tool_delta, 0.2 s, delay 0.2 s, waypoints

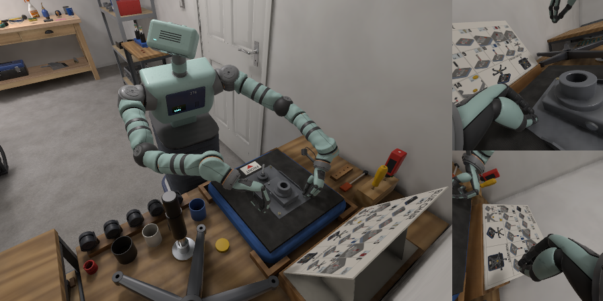R 91 595 442, 35 81 -46, 87 -47 -16, 0, tips 10 36 103, 18 41 105, 3 42 105. L 290 749 621, -48 87 -10, -5 9 99, 0, tips 13 -33 104, 14 -47 105, 5 -37 58. Base. Camera 839, -2 64 77, 100 3 0

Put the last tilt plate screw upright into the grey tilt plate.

R501500500500501500501t499501500i500498500m500500499 L503499495t500499499i500501500m500500500 B500500500
